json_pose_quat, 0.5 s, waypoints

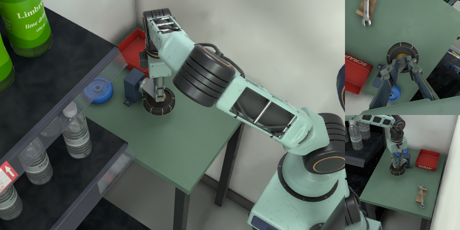R 512 -44 123, -1 0 -100, -68 74 0, 25. Camera 5 673 1287, 30 -47 -83, -83 -56 2
{"arm": {"position": [0.512, -0.044, 0.123], "rotation": [0.005, 0.364, -0.932, 0.001], "gripper": 0.025}}

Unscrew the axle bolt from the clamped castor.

{"arm": {"position": [0.512, -0.044, 0.124], "gripper": 0.009}}
